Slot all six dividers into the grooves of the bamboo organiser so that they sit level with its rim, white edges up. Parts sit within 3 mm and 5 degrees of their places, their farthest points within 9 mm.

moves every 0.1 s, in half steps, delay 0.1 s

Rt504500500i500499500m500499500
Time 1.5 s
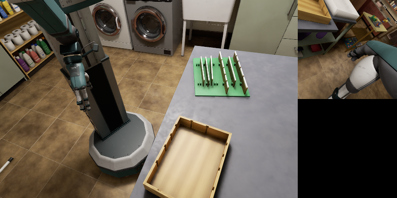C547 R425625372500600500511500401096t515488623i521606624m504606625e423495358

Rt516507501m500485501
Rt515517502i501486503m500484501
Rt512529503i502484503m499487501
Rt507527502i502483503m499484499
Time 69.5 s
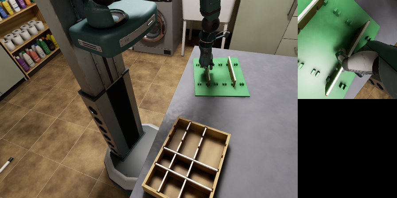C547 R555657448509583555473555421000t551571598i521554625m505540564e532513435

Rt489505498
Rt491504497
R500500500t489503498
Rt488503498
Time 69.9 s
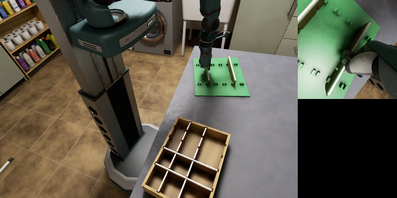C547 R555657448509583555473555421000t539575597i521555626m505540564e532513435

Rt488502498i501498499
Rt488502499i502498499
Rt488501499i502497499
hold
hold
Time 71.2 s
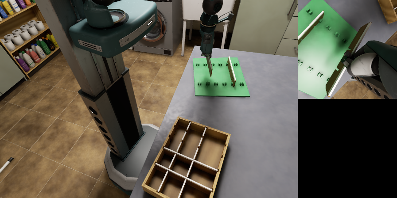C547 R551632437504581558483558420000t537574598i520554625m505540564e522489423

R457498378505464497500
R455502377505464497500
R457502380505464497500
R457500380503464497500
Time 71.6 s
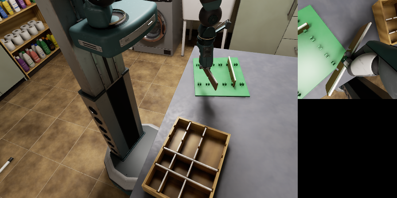C547 R541632411490579560505561421000t537574598i520554625m505540564e522487403

R457500380502464494500
R457502380502464494500
R457502380501462496500
R457500378499462496500
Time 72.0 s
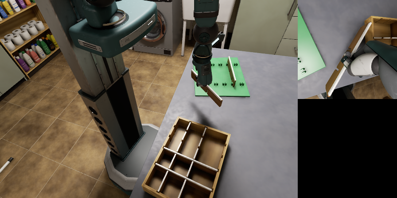C547 R531632385477579557528561426000t537574598i520554625m505540564e517486382

R457500378497464495500
R457500380497464495500
R457500380497462497500
R457502380496462499500
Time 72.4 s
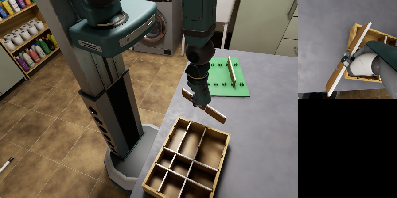C547 R522632359465581548548559435000t537574598i520554625m505540564e507487364

R459504380496464499500
R459510387494466498500
R468530408494472498500
R477548435496480499500
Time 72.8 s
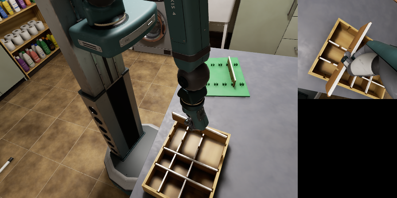C547 R513635336456582536563557446000t537574598i520554625m505540564e499491351

R489546466498488499500
R495532488
R498516499
hold
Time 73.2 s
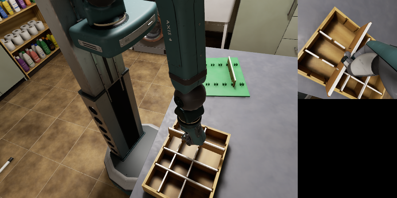C547 R511642331454583533565556449000t537574598i520554625m505540564e499498346

hold
hold
R504504501
R504510501
R502514501
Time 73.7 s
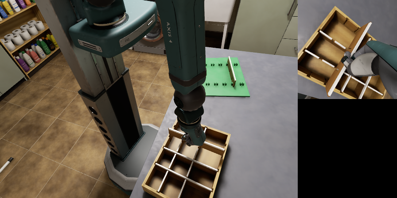C547 R512643331455583533565556449000t537574598i520554625m505540564e500499346

R500516500
R500516500
R500516500
R502516501
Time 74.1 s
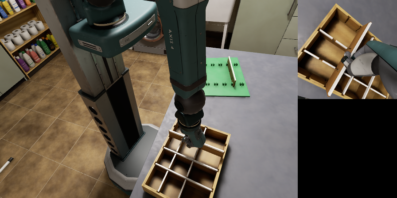C547 R512647331455583533565556449000t537574598i520554625m505540564e501502345

R502520501
R499522502
R500522500
R500524500
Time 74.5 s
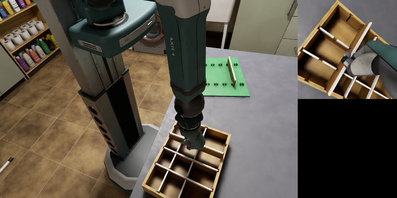C547 R512651332455583533566556449000t537574598i520554625m505540564e502506343

R499524502
R499524502
R499526502
R500526500
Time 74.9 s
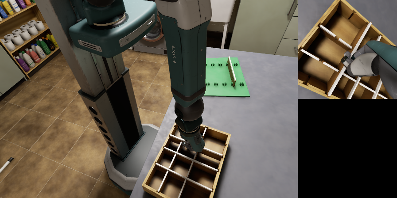C547 R512655332455583532566555449000t537574598i520554625m505540564e503510342

R500522500
hold
hold
hold
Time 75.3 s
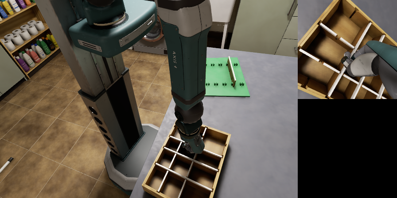C547 R512657332455583532566555449000t537573598i520553625m505540564e504511342

Rt510484513i502502501
Rt510476516i503504501
Rt511475516i503505502
R499502504t515476508i503506502
Rt511501496
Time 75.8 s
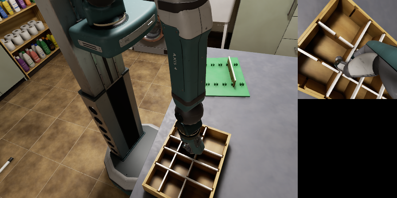C547 R512658331455583533566556449000t548551614i522555626m505540564e504512341

Rt507516487i500503500
Rt503521485i497500499
Rt503514489i497497499
Ri497494498
